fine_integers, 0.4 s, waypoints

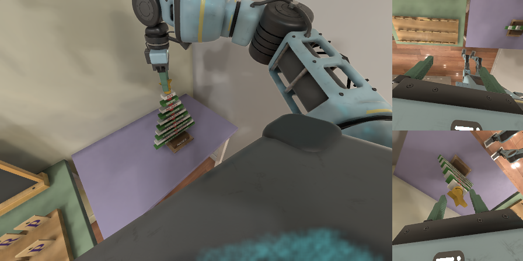R 577 -191 350, 0 1 -100, -89 45 1, 55. L 372 344 609, 0 0 -100, 0 -100 0, 110. Base. Head -33 50. Camera 143 -42 613, 53 -35 -77, -55 -84 0
57742,-19134,34959,-16468,26727,175,5457,37154,34388,60935,31398,24,57,11000,0,0,0,-5796,8812

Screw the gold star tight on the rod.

57739,-19135,34930,-22192,22183,51,3026,37142,34378,60914,31414,23,13,11000,39,-20,4,-5801,8811
